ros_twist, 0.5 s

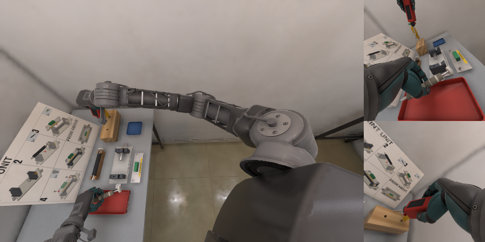R 686 -192 1101, 35 -17 -92, 91 29 30, 36, tips 15 19 124, 21 72 126, 4 70 125, -13 69 121. L 512 119 896, 0 -16 -99, -70 71 -12, 15, tips 15 -32 124, 21 -62 125, 3 -61 125, -13 -60 122. Camera 189 -58 1591, 21 -43 -88, -90 -44 0

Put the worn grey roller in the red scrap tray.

right_twist: {linear: {x: 0.000, y: 0.000, z: 0.000}, angular: {x: 0.00, y: 0.00, z: 0.00}}
right_gripper: {position: 0.022}
right_thumb: {thumb_x: 0.000, thumb_y: 0.000, thumb_z: 0.000}
right_index: {index_x: 0.000, index_y: 0.000, index_z: 0.000}
right_middle: {middle_x: 0.000, middle_y: 0.000, middle_z: 0.000}
right_ring: {ring_x: 0.000, ring_y: 0.000, ring_z: 0.000}
left_twist: {linear: {x: -0.005, y: 0.022, z: -0.025}, angular: {x: 0.01, y: 0.05, z: -0.15}}
left_gripper: {position: 0.000}
left_thumb: {thumb_x: 0.000, thumb_y: 0.000, thumb_z: 0.000}
left_index: {index_x: 0.000, index_y: 0.000, index_z: 0.000}
left_middle: {middle_x: 0.000, middle_y: 0.000, middle_z: 0.000}
left_ring: {ring_x: 0.000, ring_y: 0.000, ring_z: 0.000}
